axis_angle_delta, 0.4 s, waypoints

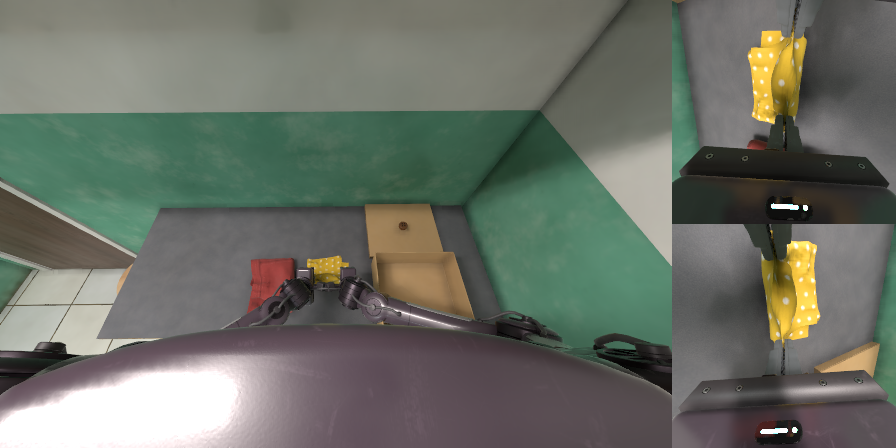R 379 -31 61, 47 7 -88, 88 1 47, 2. L 378 87 62, 47 -11 -88, -88 -1 -47, 2. Base. Head 0 58. Camera 123 0 856, 53 0 -85, 0 -100 0

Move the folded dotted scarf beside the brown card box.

right position: -2.1 -0.1 -1.7; rotation: -0.17 0.85 -0.49 0.9; gripper: 0.1
left position: -2.0 0.1 -1.7; rotation: 0.42 0.89 0.19 0.9; gripper: 0.1
base: 0.0 0.0 0.0
